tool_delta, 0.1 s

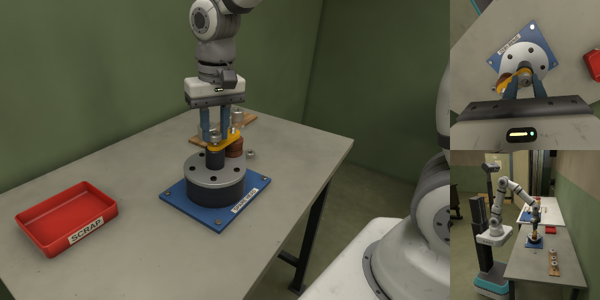R -17 272 516, 0 100 1, -93 0 -37, 29. Base. Camera 432, 1 52 86, 100 -2 0

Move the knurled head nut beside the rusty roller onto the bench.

R500500500500500499495 B500500500
